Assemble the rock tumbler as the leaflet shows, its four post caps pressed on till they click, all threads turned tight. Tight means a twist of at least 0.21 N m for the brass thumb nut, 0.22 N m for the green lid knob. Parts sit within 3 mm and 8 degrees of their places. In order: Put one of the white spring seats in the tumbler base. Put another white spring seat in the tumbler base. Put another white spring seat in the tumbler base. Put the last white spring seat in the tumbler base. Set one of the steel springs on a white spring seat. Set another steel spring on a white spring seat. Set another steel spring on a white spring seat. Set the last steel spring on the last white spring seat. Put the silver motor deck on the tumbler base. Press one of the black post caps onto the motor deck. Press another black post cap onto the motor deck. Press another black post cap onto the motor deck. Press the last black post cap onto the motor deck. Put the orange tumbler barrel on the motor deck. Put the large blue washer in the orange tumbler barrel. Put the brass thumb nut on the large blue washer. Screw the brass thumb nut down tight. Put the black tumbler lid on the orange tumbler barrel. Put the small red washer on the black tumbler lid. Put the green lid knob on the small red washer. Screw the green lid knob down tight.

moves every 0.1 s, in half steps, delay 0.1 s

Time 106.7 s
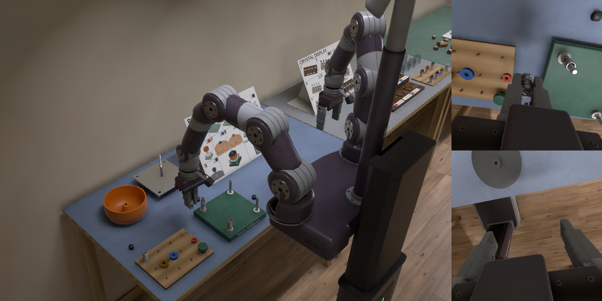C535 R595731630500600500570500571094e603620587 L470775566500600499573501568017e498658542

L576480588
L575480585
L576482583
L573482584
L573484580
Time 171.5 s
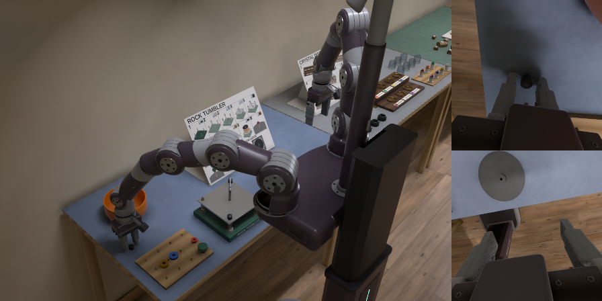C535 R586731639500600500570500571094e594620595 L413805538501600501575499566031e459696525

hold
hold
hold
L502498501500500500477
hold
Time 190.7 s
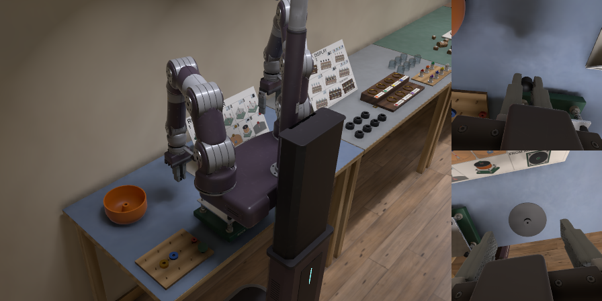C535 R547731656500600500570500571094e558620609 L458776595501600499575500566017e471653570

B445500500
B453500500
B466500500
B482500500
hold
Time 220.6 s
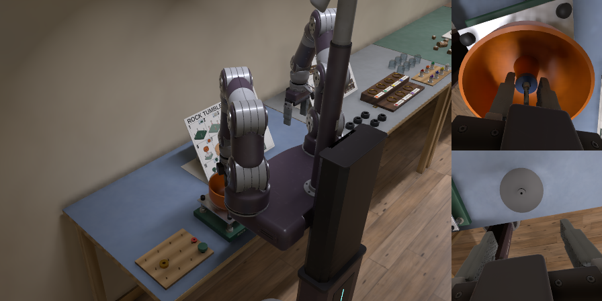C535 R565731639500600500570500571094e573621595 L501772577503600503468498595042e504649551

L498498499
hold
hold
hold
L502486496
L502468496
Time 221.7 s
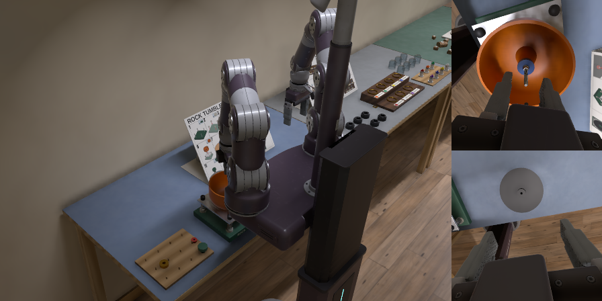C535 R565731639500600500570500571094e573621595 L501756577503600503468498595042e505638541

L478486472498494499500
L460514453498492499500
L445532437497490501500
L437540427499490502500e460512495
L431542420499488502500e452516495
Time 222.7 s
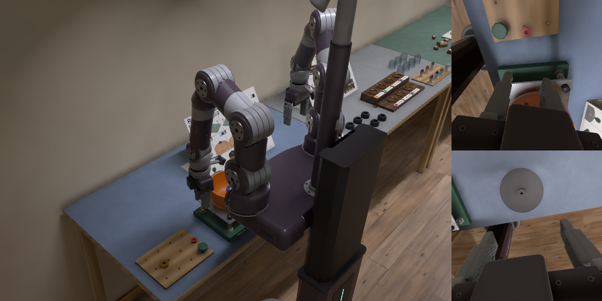C535 R565731639500600500570500571094e573620595 L475765548502600503452499588042e487641531

Re500498500 L428546416498488504500e440542457
Re500498500 L428546416498488504500e443544452
Re500498500 L430544417497488503500e442542454
L434542419497488503500
L439540426497490503500
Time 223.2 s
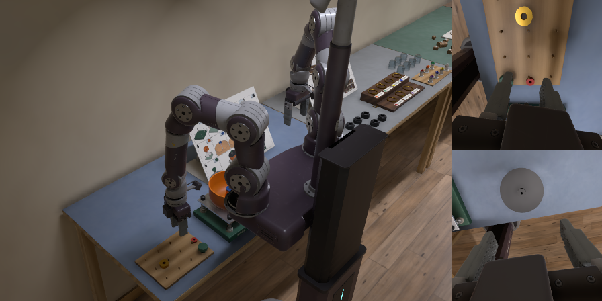C535 R565731638500600500570500571094e573620595 L455778526502600502442500581042e469654517

L451538440497490503500
L465536457497490503500
L479534475498492504500
L490530489499494502500
L497516497499496502500
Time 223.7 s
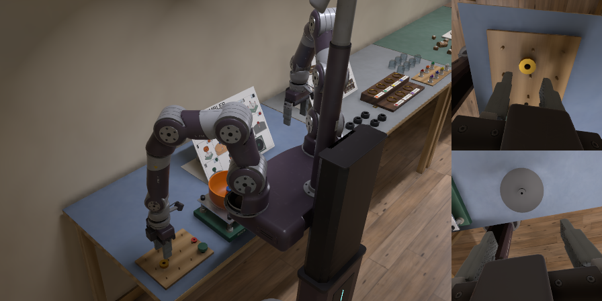C535 R565731638500600500570500571094e573620595 L445787514501600501435500576042e461661512

L501504498
hold
hold
L500512500
L501528503
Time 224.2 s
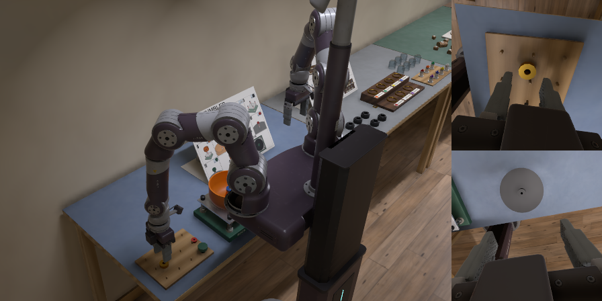C535 R565731638500600500570500571094e573620595 L445789514500600500434500575042e460663512

L501544503
L501554503
L502546501
L503528499
hold
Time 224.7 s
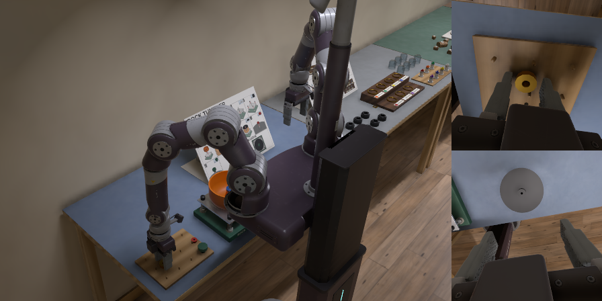C535 R565731638500600500570500571094e573620595 L445801515500600500434500575042e455675513

hold
L500498500
L500500500500500500482
hold
hold
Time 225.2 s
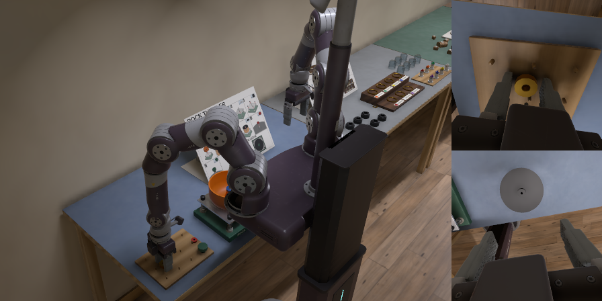C535 R565731638500600500570500571094e573620595 L445802515500600500434500575030e455675513

hold
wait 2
L503484499500500500490
L503468499
L503450503500496500500
L505442509500492500500
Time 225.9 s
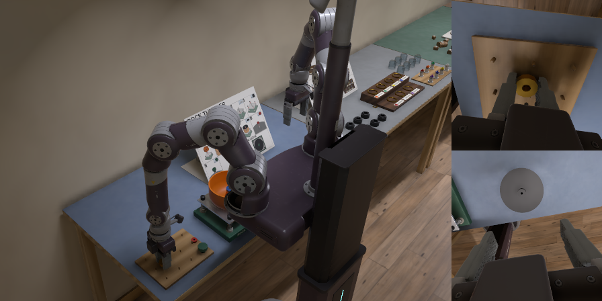C535 R565731638500600500570500571094e573620595 L445798515500600500434500575030e457670513

L508446517500490500500
L510456527501488498500
L512446545501482498500
L517432563500478500500
L521420574500476500500
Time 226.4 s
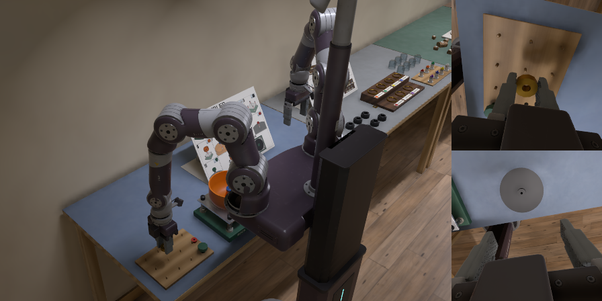C535 R565731638500600500570500571094e573620595 L447783523500600500425500566030e465656519

L526416578501474498500
L526416578501472498500
L524416577501472498500
L521420574501474498500
L518428566501476498500
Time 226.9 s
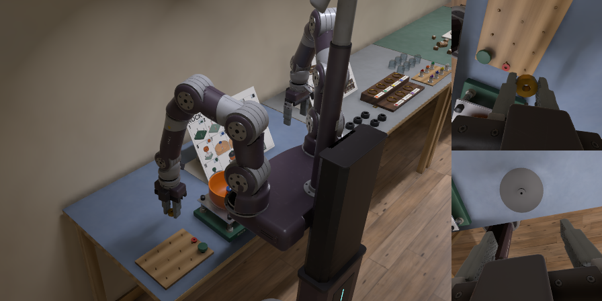C535 R565731639500600500570500571094e573620595 L452764541500600500412500548030e477643526

L515448549501482498500
L510466531501490498500
L505484513500496500500
L501494503
hold
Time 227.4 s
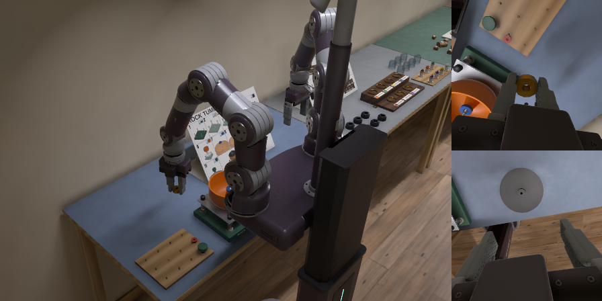C535 R565731639500600500570500571094e573620595 L456752553500600499407500536030e485636527

hold
B500499500
B498493500
B494481500
B490467500
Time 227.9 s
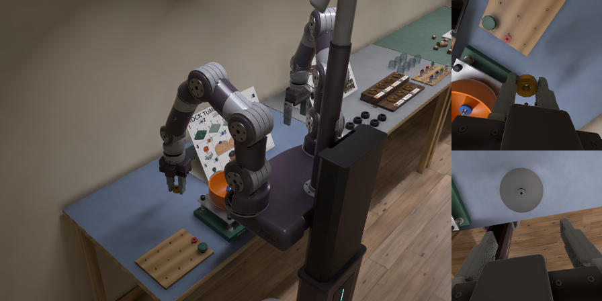C535 R566731639501600500570499571094e576620597 L456752553501600500407501536030e488636529

B487455500
B484447500
B483442500
B482441499
B483443499
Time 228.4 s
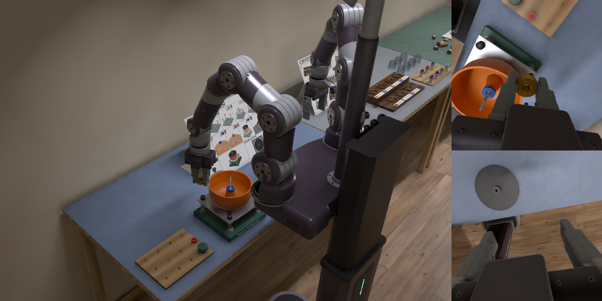C535 R588731651500600500570500571094e596620608 L479752565500600499407500536030e507636540

B485450500
B488458500
B492471500
L494500495 B496484500
hold
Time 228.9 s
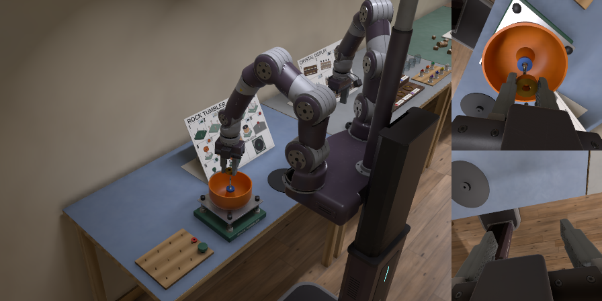C535 R611732664500600500570500571094e618620620 L502752578500600499407500536030e529636552

hold
hold
hold
L507496503500500500500
hold
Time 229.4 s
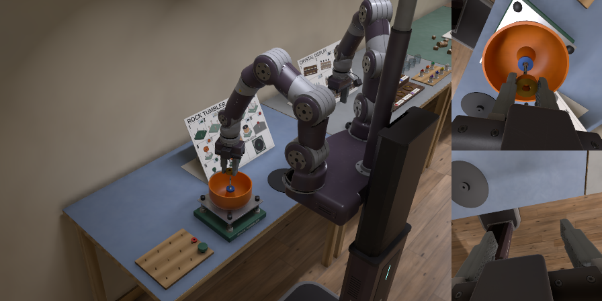C535 R611731664500600500570500571094e619620621 L501752578500600499407501536030e530636553

L501498498
hold
hold
hold
hold
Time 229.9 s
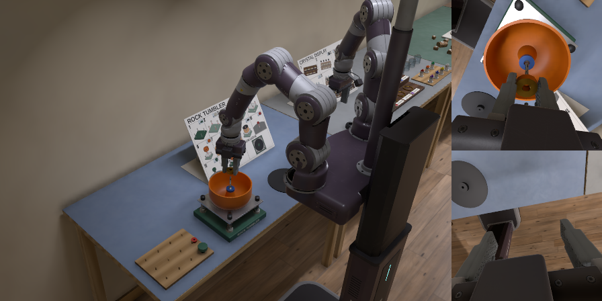C535 R611731664500600500570500571094e619620621 L501752578501600499407501536030e530636553

hold
hold
hold
hold
L502510496
L502522496
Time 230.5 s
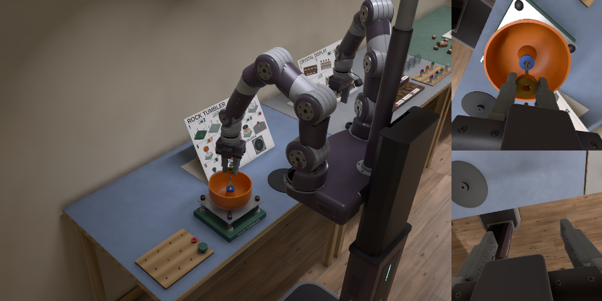C535 R611731664500600500570500571094e619620621 L501752578501600499407501536030e530637553

L500534496
L499542497
L501548498502500501500
L501548498
L500534500
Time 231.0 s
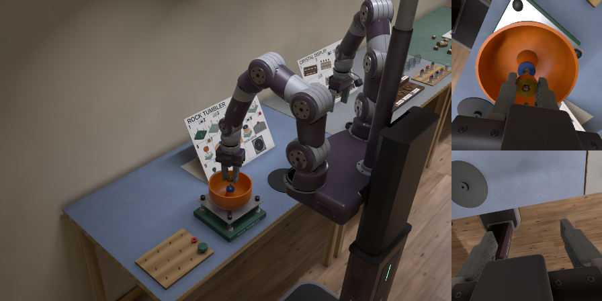C535 R611731664500600500570500571094e619620621 L501763578501600500407501536030e524644558

L503520499
L503512499
L501508498
hold
L501502498
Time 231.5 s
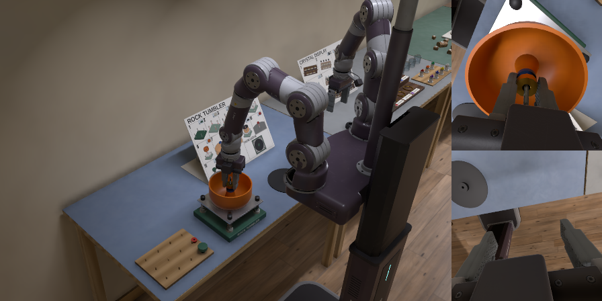C535 R611731664500600500570500571094e619620621 L501768578500600500407500536029e523647559

hold
hold
L501502498500542500500
L501502498501586498500
L501502498501606498500
L501502498500606500500
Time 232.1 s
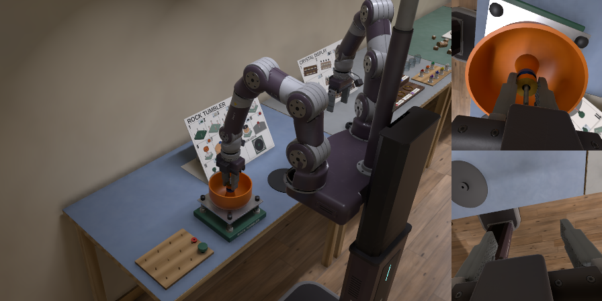C535 R611731664500600500570500571094e619620621 L501768578500600500427500569029e523647559

L501502498501608498500
L501502498501608498500
L501502498501606498500
L501502498501606498500
L501502498501608498500
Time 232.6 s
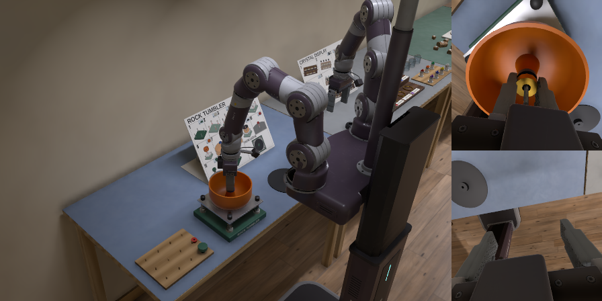C535 R611731664500600500570500571094e619620621 L501768578500600500516500599029e523646559

Re500498500 L501502498501608498500e503506497
L501502498501608498500
L501502498501608498500
L501502498501608498500
L501502498501608498500
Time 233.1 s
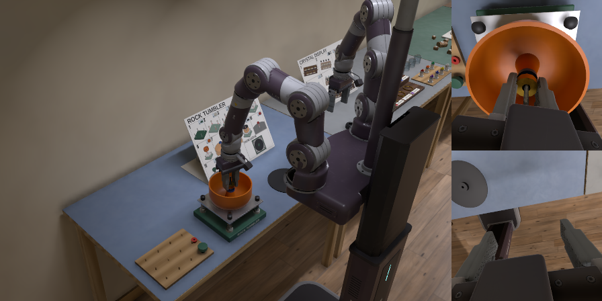C535 R611731664500600500570500571094e619620621 L501768578500600500595500533029e523647559

L501502498501606498500
L501502498501606498500
L501502498501606498500
L501502498501608498500
L501502498500606500500
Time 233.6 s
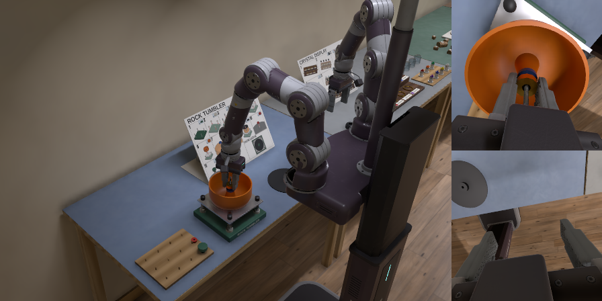C535 R611731664500600500570500571094e619620621 L501768578500600500586500449029e523647559

L501502498500606500500
L501502498499608497500
L501502498498608499500
L501502498500606500500
L501502498500600500500e501504498
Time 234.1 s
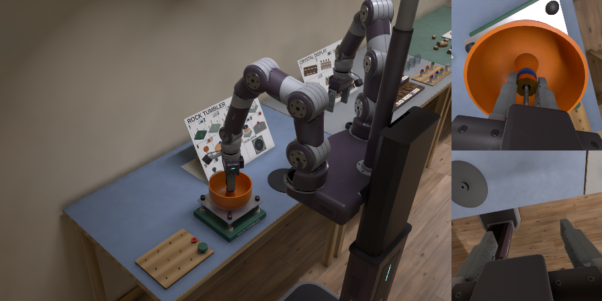C535 R611731664500600500570500571094e619620621 L501768578500600500506500400029e523647559

L501502498500564500500
L501502498500524500500
hold
hold
L501498498
hold
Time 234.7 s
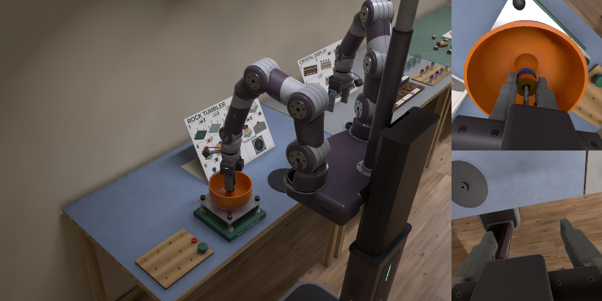C535 R611731664500600500570500571094e619621620 L501768578500600500468500405029e523647559

hold
hold
L501500498500500500512
hold
hold
hold
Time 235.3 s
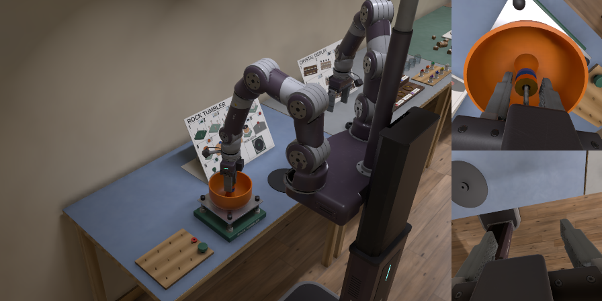C535 R611731664500600500570500571094e619621620 L501768578500600500468500405041e523647559

L501498498500484500500
L501500498500444500500
L503500499500408500500
L503500499500392500500
L501500498498390499500
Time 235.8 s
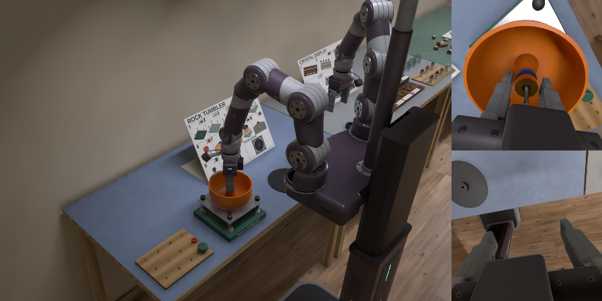C535 R611731664500600500570500571094e619621620 L501769578500600500515500401041e523647559

L501500498498390499500
L501498498500392500500
L501498498500392500500
L501498498500390500500
L501498498499390502500
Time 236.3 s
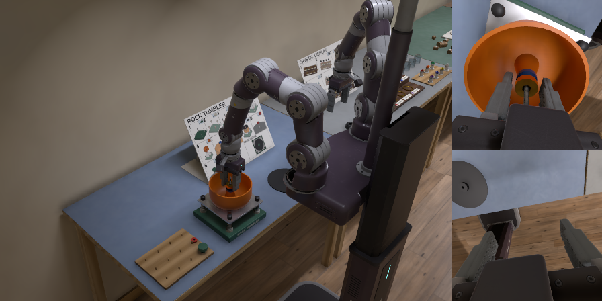C535 R611731664500600500570500571094e619621620 L501769578501600500587499450041e523647559

L501498498499392502500
L501498498500390500500
L501500498500390500500
L501500498500390500500
L501498498500392500500
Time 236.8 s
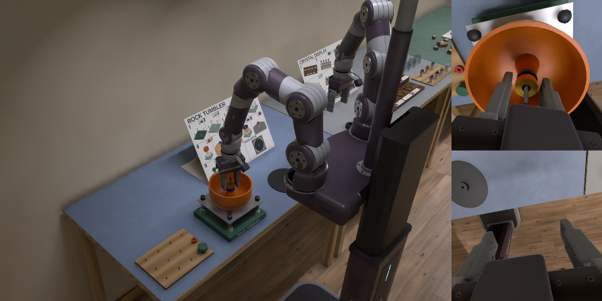C535 R611731664500600500570500571094e619621620 L501769578500600500583500556041e522647560

L501498498500390500500
L501498498500388500500
L501498498500390500500
L501498498500392500500
L501498498500390500500
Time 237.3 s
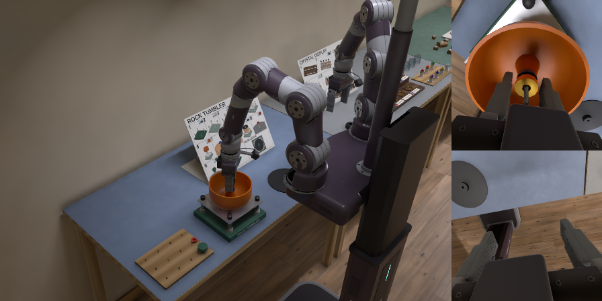C535 R611731664500600500570500571094e619621620 L501768578501600500497500600041e522647560

L501498498500390500500
L501500498499390502500
L501500498499392502500
L503498499500392500500
L503498499500390500500
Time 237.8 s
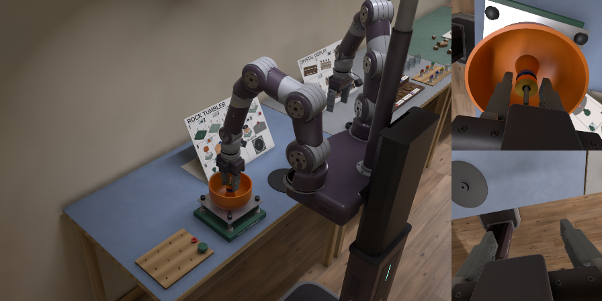C535 R611731664500600500570500571094e619621620 L501768578501600500414501551041e522646560

L501498498500390500500
L501498498500406500500
L500498500500448500500
hold
L501500498
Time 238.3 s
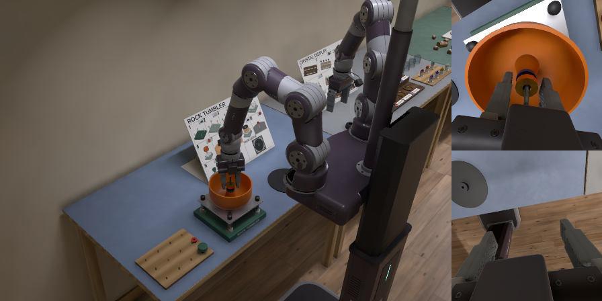C535 R611731664500600500570500571094e619621620 L502768578501600500402501481041e522646560

L501500498499502502483
hold
L501498498500500500500
hold
L501498498500516500500
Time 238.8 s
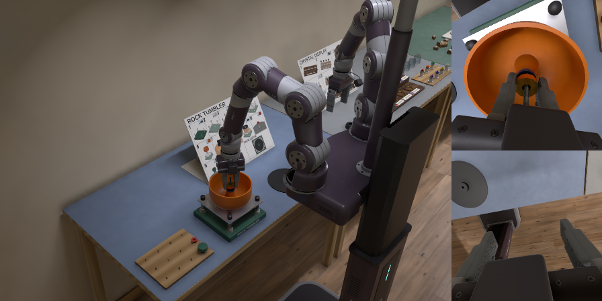C535 R611731664500600500570500571094e619621620 L501768578501600500402501480031e522646560

L501498498500558500500e504500495
L501498498503594499490
L501498498503606499500
L501498498500608500500
L501498498500610500500
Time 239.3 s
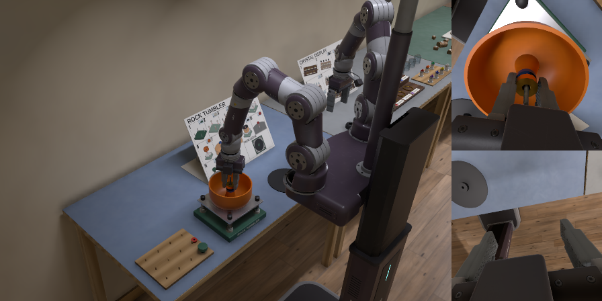C535 R611731664500600500570500571094e619621619 L501769578501600500407501537031e522647560

L501498498500610500500
L501498498500610500500
L501498498500610500500
L501498498500610500500
Re500498500 L501498498501610498500e504502495
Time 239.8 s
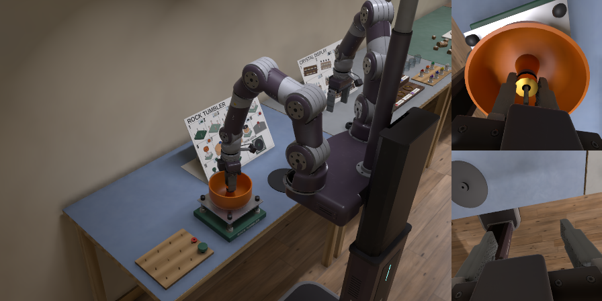C535 R611731664500600500570500571094e619621620 L502769578500600500482500598031e522647560

L501498498501610498500
L501498498500608500500
L500498500500608500500
L500498500501610498500
L500498500501610498500
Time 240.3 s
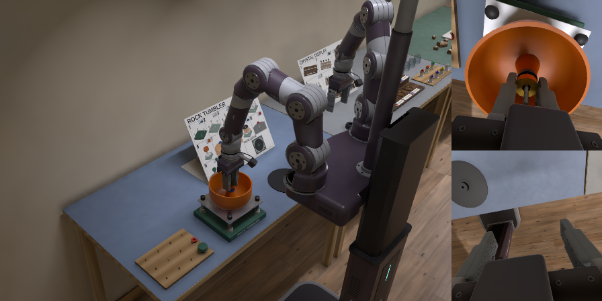C535 R611731664500600500570500571094e619621620 L501769578500600499580500561031e523647560

L500498500501610498500
L500498500501608498500
L500498500501610498500
L502498501501610498500
L502498501501610498500
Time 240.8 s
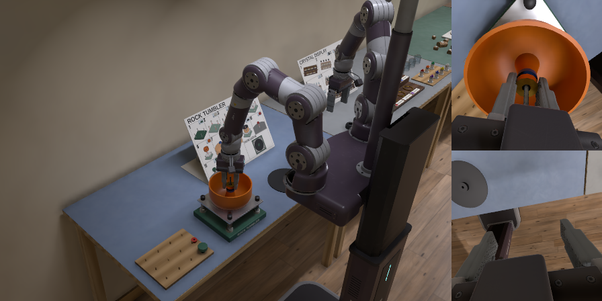C535 R611731664500600500570500571094e619621620 L501769578500600500597500474031e522647560

L503498499501610498500
Re500498500 L503498499501610498500e504504495
L503498499500608500500
L503498499500610500500
L503498499501610498500
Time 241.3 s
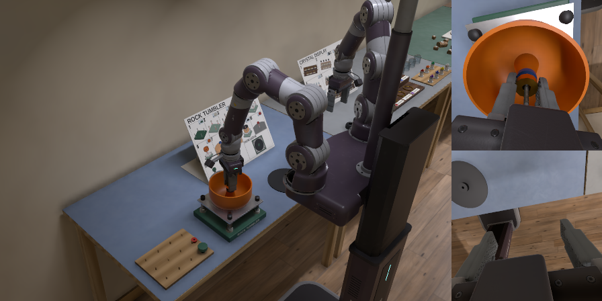C535 R611731664500600500570500571094e619621620 L501769578500600500530500405031e523647559

L503498499501594498500
L503498499500552500500
L503498499500516500500
hold
hold
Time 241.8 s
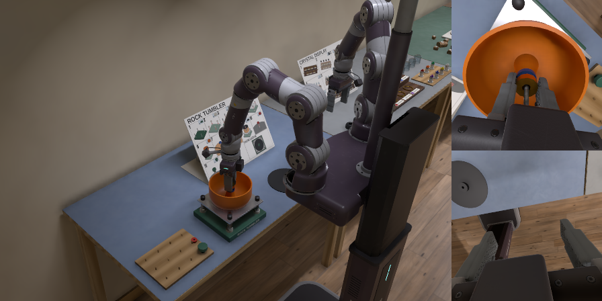C535 R611731664500600500570500571094e619621620 L501769578501600500468500405031e523647559

L503498499500500500510
hold
hold
hold
L499498497500482500500
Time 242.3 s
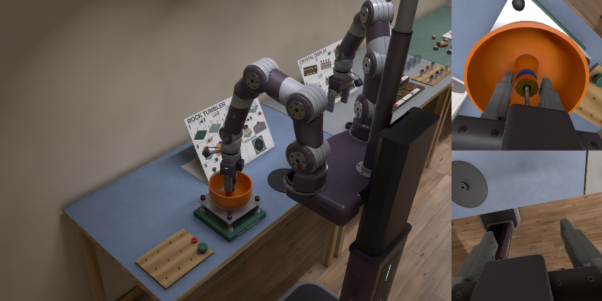C535 R611731664500600500570500571094e619621620 L502769578500600500467500405041e523647559

L499498497500442500500
L501500498500408500500
L503500499500392500500
L501498498500390500500
L501498498500390500500
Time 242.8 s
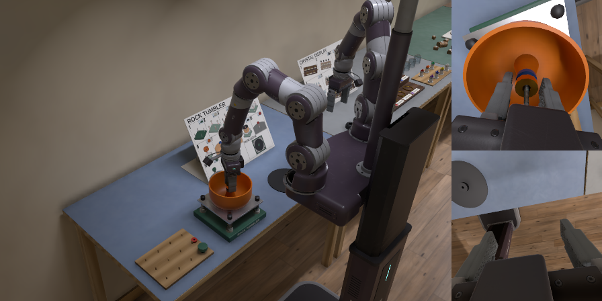C535 R611731664500600500570500571094e619621620 L502769578501600500534500406041e523647559

L501498498499392502500
L501498498499392502500
L501498498500390500500
L501500498500390500500
L501500498500390500500
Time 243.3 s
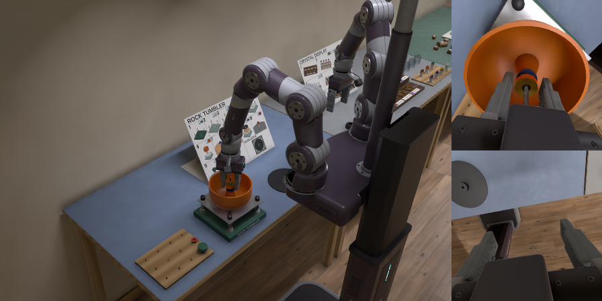C535 R611731664500600500570500571094e619621620 L501769578501600500598499479041e522647559

L501498498500390500500
L501498498500390500500
L501498498500390500500
L501500498500390500500
L501500498500390500500
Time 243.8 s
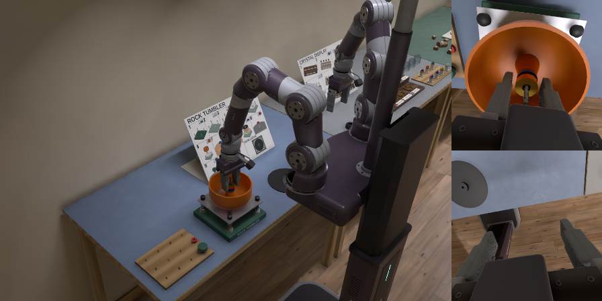C535 R611731664500600500570500571094e619621620 L501769578501600500570500572041e522647560

L501498498500392500500
L501498498500392500500
L501498498500390500500
L503498499500390500500
L503498499500390500500
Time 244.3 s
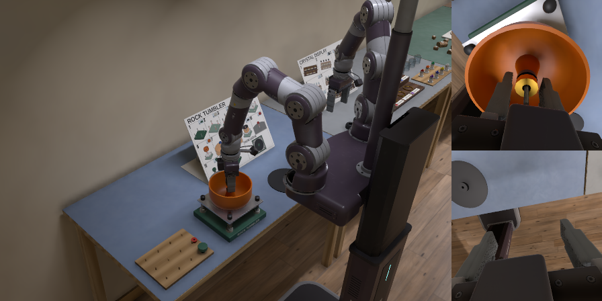C535 R611731664500600500570500571094e619621620 L501769578501600500468500595041e522646560

Re500498500 L501500498500390500500e503504497
L501500498500390500500
L501498498500392500500
L500498500499390502500
L500498500499390502500
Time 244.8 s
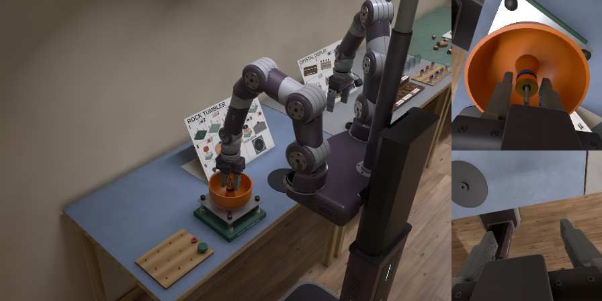C535 R611731664500600500570500571094e619621620 L502769578501600500406501533041e522647559

L501498498500408500500
L501498498500448500500
L501500498
hold
L501498498500500500483
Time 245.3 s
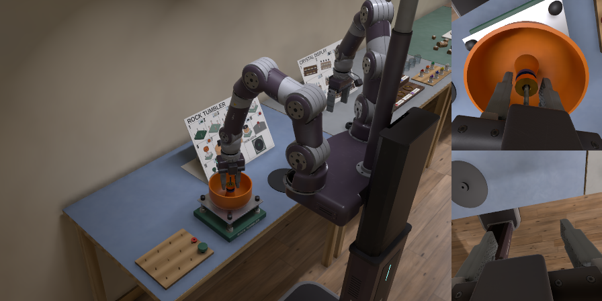C535 R611731664500600500570500571094e619621620 L501769578501600500402500480041e522647560

L501498498
hold
hold
L501500498500518500500
L501500498500560500500
